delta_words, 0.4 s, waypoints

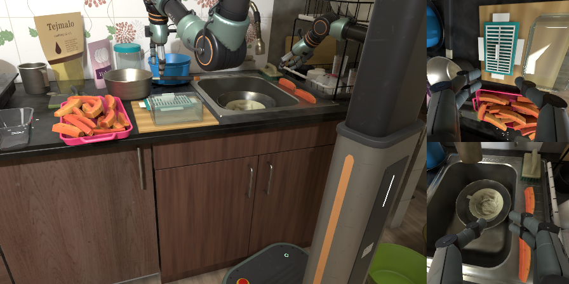R 304 286 1241, -33 73 59, 87 0 49, 37, tips 0 -27 145, 12 26 146, -12 26 146. L -173 251 1035, -8 97 25, 31 26 -92, 57, tips 0 38 145, 12 -36 147, -12 -36 147. Base. Camera 1238, 1 46 89, 100 -3 0

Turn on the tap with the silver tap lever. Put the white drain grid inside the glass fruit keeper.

R left 6 down 21 away 91 tipaway 6 cw 5 tipleft 3 close 13t500506499i500494499m500494499 L right 9 down 27 away 21 tipnear 6 tipright 2 close 25t500486500i500512500m500512500 B500500500
